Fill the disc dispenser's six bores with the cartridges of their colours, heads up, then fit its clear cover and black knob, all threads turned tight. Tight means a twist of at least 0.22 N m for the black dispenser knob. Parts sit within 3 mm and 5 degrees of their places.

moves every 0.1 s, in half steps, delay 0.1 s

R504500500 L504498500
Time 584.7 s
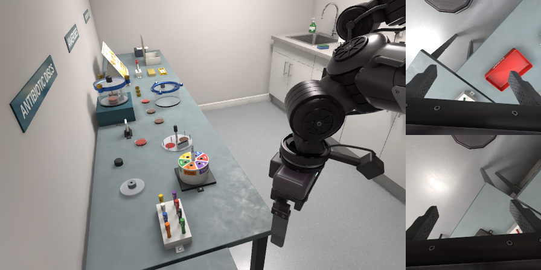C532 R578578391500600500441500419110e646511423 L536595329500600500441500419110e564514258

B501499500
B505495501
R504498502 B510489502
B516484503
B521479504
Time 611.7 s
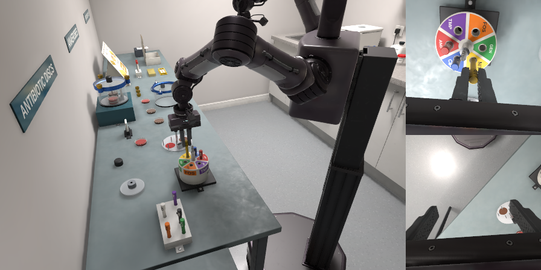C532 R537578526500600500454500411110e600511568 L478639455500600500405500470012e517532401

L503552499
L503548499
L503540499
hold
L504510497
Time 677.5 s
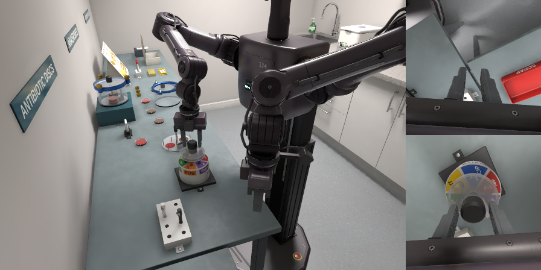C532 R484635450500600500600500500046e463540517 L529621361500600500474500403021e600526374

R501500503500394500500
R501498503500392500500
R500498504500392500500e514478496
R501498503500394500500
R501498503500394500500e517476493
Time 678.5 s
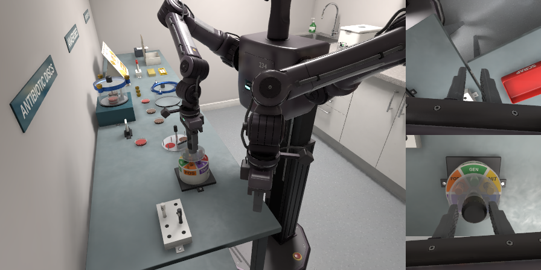C532 R484635450500600501452499588046e471527514 L529621361500600500474500403021e600526374

R500498504500392500500
R500498504500394500500
R501498503500394500500
R501498503500392500500e528478486
R501500503500392500500
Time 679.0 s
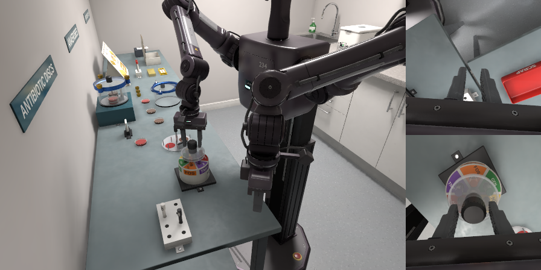C532 R484635450500600500401500515046e477521513 L529621361500600500474500403021e600526374

R501498503500394500500e511492492
R501498503500394500500e500500496
R501500503500392500500e496504498
R501500503500392500500
R501498503501400498500e496504498
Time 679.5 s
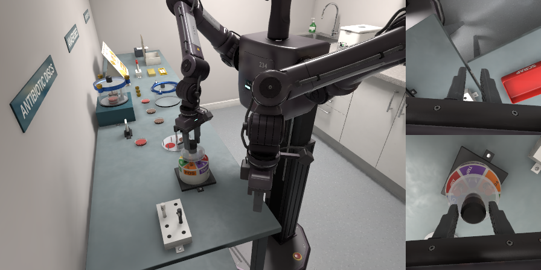C532 R484635450499600500445500416046e480518511 L529621361500600500474500403021e600526374

R501498503500440500500
R501500503500480500500
hold
hold
hold
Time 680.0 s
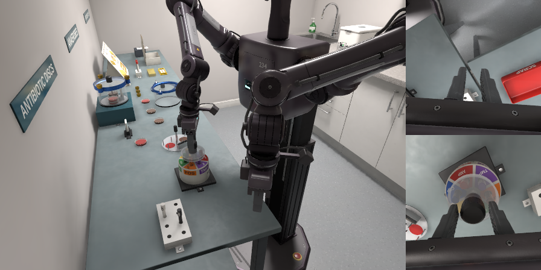C532 R484635450500600501490501400046e480518511 L529621361500600500474500403021e600526374

hold
hold
R502500505
hold
R501500503
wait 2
R501500503500500500460
R501500503500500500460
R501498503498500499460
hold
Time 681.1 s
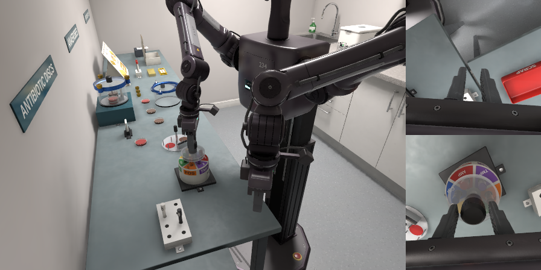C532 R484636450500600501490501400046e480519511 L529621361500600500474500403021e600526374

hold
R501500503500500500465
hold
hold
R501500503499524502500
R501500503499568502500
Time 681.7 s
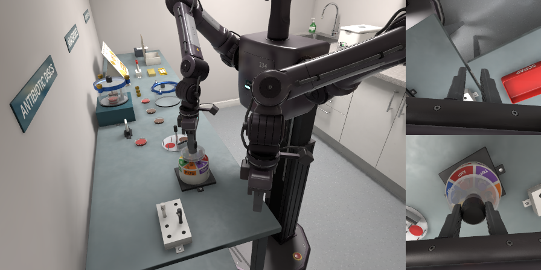C532 R484636450500600500490500400034e480519511 L529621361500600500474500403021e600526374

R501500503500598500500
R501500503500608500500
R501498503500608500500
R503498504500606500500e480522503
R503498504500606500500
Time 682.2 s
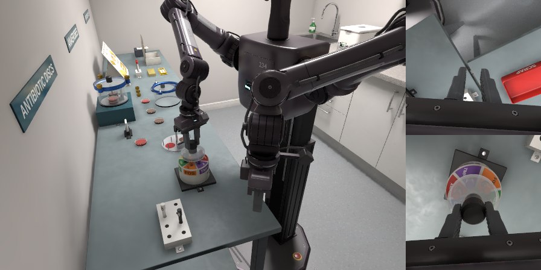C532 R484636450500600500418500443034e474525514 L529621361500600500474500403021e600526374

R503498504500608500500
R503498504500608500500e483524502
R503498504500606500500
R503498504500606500500
R503498504500608500500e487522500
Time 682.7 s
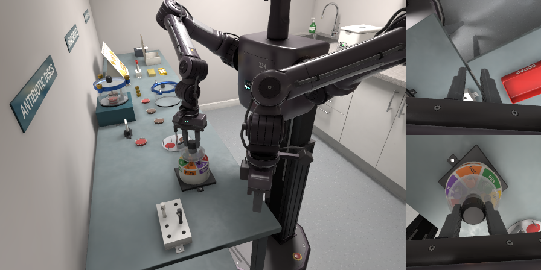C532 R484636450500600500409500541034e469531515 L529621361500600500474500403021e600526374

R504498505500608500500
R504498505500606500500
R504498505500606500500
R505498503500608500500e490520497
R505498503500608500500
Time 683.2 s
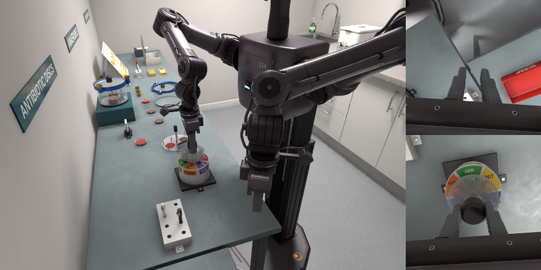C532 R484636450500600500488500599034e464538517 L529621361500600500474500403021e600526374

R504498502500606500500
R504498502500606500500e497510496
R504498502500608500500e505494496
R504498502500608500500
R504498502500606500500e497506496
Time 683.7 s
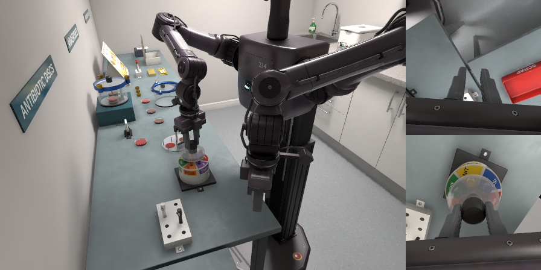C532 R484636450500600500579500561034e463540517 L529621361500600500474500403021e600527374

R504498502500606500500e503494495
R504498502500608500500
R504498502500582500500
R502498501500538500500
R502498501500510500500e502496496
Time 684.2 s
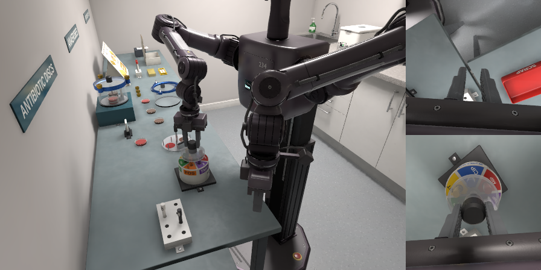C532 R484636451500600500596500471034e462543517 L529621361500600500474500403021e600526374

hold
hold
R502498501500500500512
hold
hold
hold
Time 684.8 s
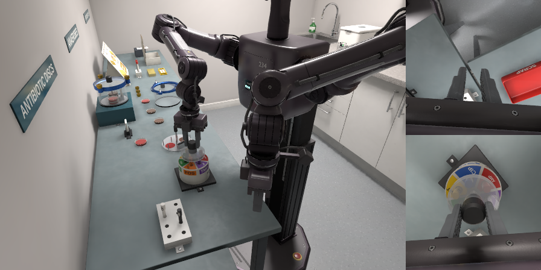C532 R484636451500600500594500466034e462542517 L529621361500600500474500403021e600526374

hold
hold
R500498504500474500500
R500498504500430500500
R503498504500402500500e509484496
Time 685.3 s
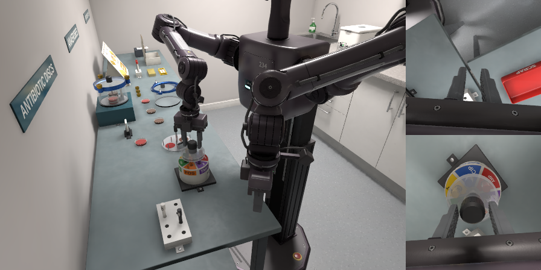C532 R484636450500600500595500469046e462542517 L529621361500600500474500403021e600526374

R503500504500394500500
R501498503500392500500e514476496
R501498503500394500500
R501498503500394500500
R501500503500392500500e513478493
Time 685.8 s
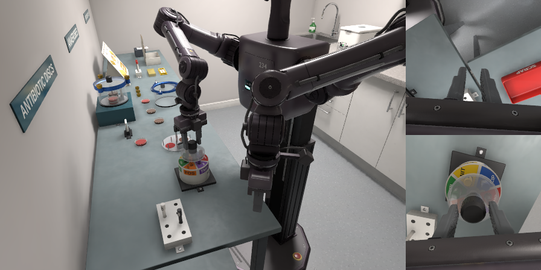C532 R484636450500600500575500566046e465536516 L529621361500600500474500403021e600527374

R501500503500392500500
R501498503500394500500e517476493
R501498503500394500500
R501498503500392500500
R503498504501392498500e518476492
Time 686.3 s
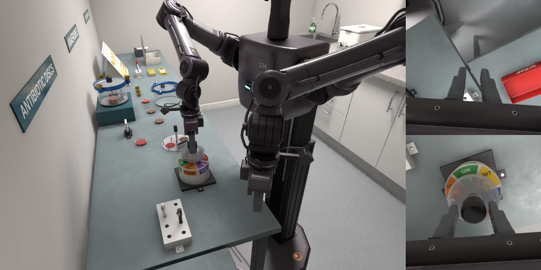C532 R484636450500600500482499598046e470530515 L529621361500600500474500403021e600527374

R500500504501394498500
R501500503498394499500
R501498503498392499500e523476492
R500498504500392500500
R503498504500392500500
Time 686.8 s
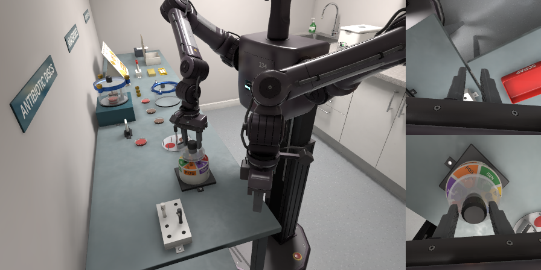C532 R484636450500600500406500534046e475523513 L529621361500600500474500403021e600526374

R503500504500394500500
R501500503500394500500
R498498504500392500500e510492494
R499498502498392499500e501500498
R501500503498394499500e499502497
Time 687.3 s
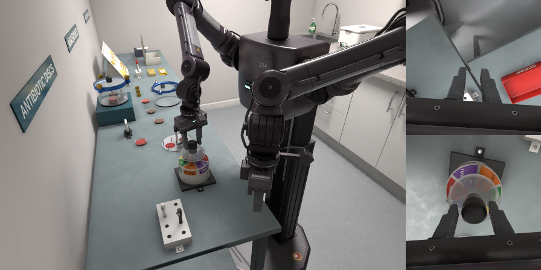C532 R484636450499600501423500437046e480518511 L529621361500600500474500403021e600526374

R501498503500394500500e496506498
R501498503500418500500
R501500503500462500500e496504498
R501500503500490500500
R501498503
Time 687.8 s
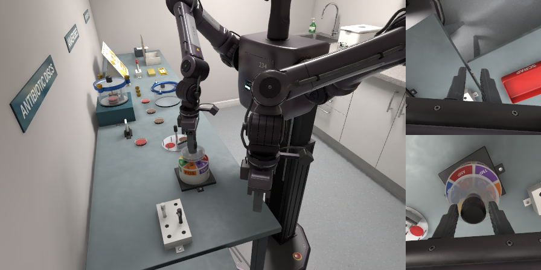C532 R484636450500600500490500401046e480519511 L529621361500600500474500403021e600526374

hold
R501498503500500500460
R501500503500500500460
R501500503500500500460
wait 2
R503498504500500500461
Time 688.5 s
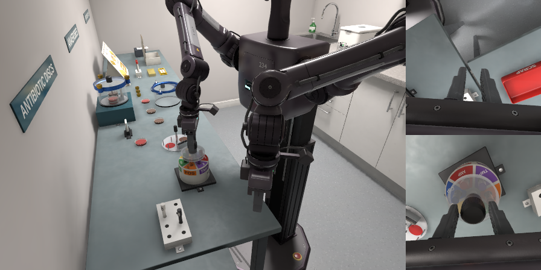C532 R484636450500600500491500400039e480519511 L529621361500600500474500403021e600526374

R501498503
hold
R501498503499524502500
R501498503499566502500
R501498503500594500500
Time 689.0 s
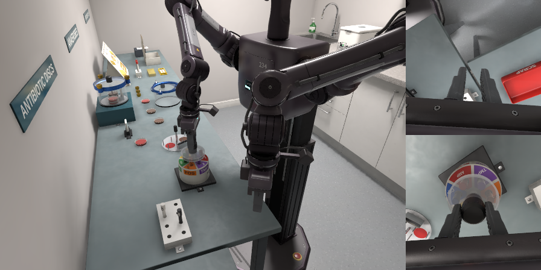C532 R484636450499600501476500403035e479519512 L529621361500600500474500403021e600526374

R501498503498600499500
R503498504500602500500
R503498504500602500500e482520504
R503498504499602502500
R503498504499602502500
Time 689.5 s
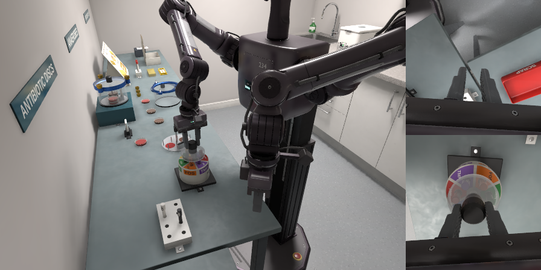C532 R484636450500600501410500456035e473525514 L529621361500600500474500403021e600526374

R503498504499602502500
R503498504499602502500e485520503
R503498504499602502500
R503498504499602502500
R503498504499602502500
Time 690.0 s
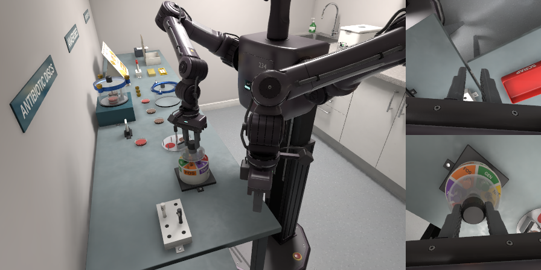C532 R484636450500600500419500559035e468532516 L529621361500600500474500403021e600527374

R503498504500602500500e489518499
R503498504500602500500
R503498504500602500500
R504498502500602500500
R504498502500602500500e492518498
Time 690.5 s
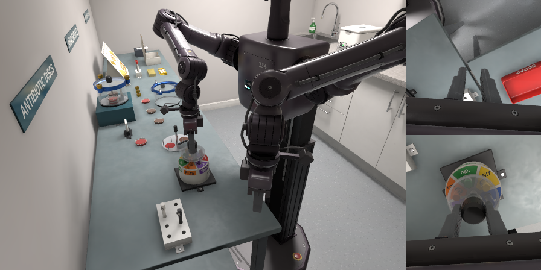C532 R484636450500600500504500600035e464538517 L529621361500600500474500403021e600526374

R504498502500602500500
R504498502500602500500e496508498
R504498502500602500500e502496496
R504498502500602500500
R504496502500602500500e502498496
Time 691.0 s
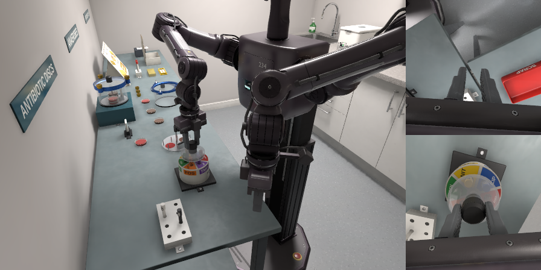C532 R484636450500600500585500552035e463541517 L529621361500600500474500403021e600526374

R504496502500602500500e504492497
R504496502500592500500
R504496502500576500500
R504496502498552499500e497506501
R503496504498526499500
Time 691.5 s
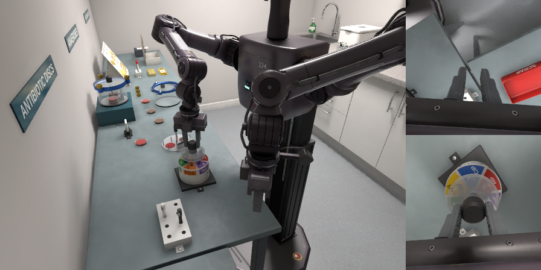C532 R484636450500600500596500473035e462542517 L529621361500600500474500403021e600526374

R503498504500508500500
hold
hold
R503498504500530500500
R503498504500554500500
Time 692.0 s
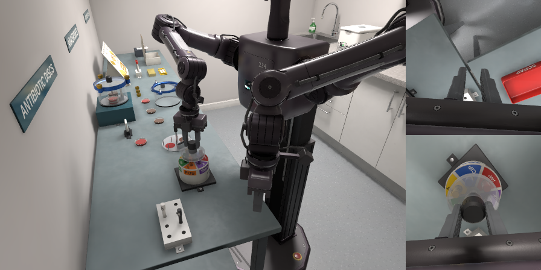C532 R484636450500600500595500467034e462542517 L529621361500600500474500403021e600526374

R503498504500540500500
hold
hold
R503498504500506500536
hold
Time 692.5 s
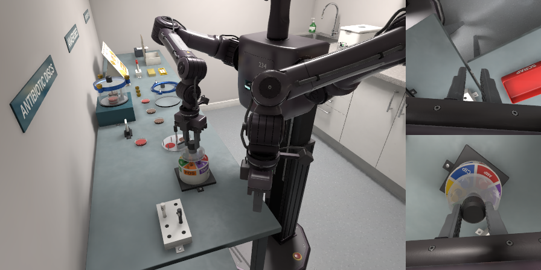C532 R484636450500600500584500446034e462544517 L529621361500600500474500403021e600526374

hold
hold
hold
hold
R501494503
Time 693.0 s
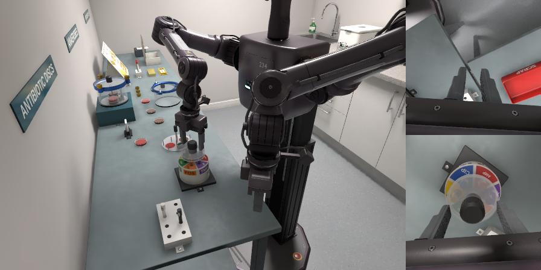C532 R484636450500600500583500444070e462544517 L529621361500600500474500403021e600526374

R501466503500496500500e514466503
R504436505500490500500e525442513
R518418509500486500500e534432518
R535412514500484500500e536432522
R550422517500482500500e531448519
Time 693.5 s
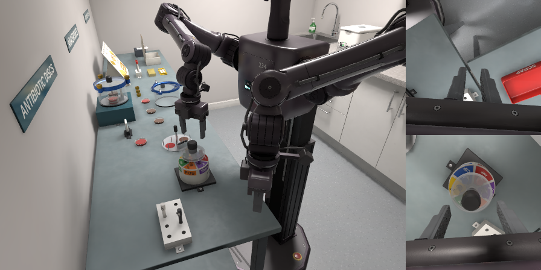C532 R487621451500600500587500451070e466533520 L529621361500600500474500403021e600527374

R557440521500482500500e522466514
R555458520501482498500e516478508
R548472517501484498500e512484504
R530488512500490500500
R511496506
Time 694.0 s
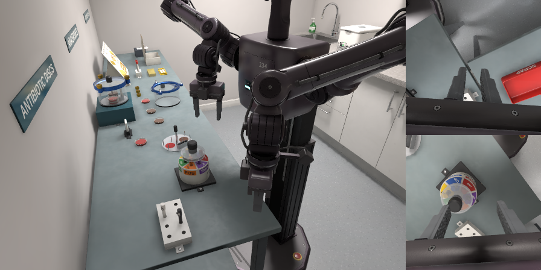C532 R501608455500600500594500466070e473523524 L529621361500600500474500403021e600526374

hold
hold
hold
hold
hold
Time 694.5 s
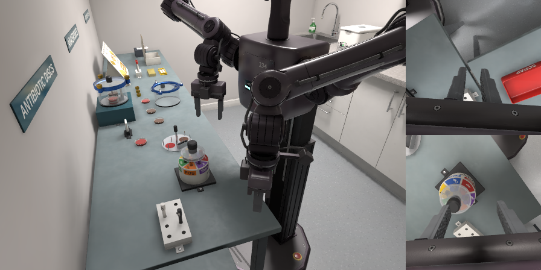C532 R501608455500600500594500466070e473523524 L529621361500600500474500403021e600526374

hold
hold
hold
hold
hold
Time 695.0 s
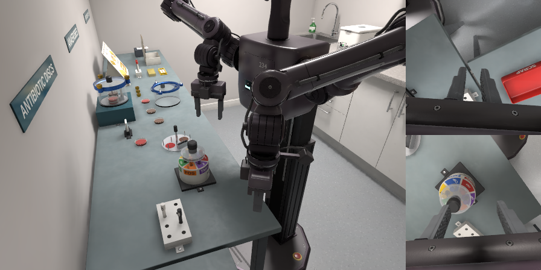C532 R501608455500600500594500466070e473523524 L529621361500600500474500403021e600526374

done
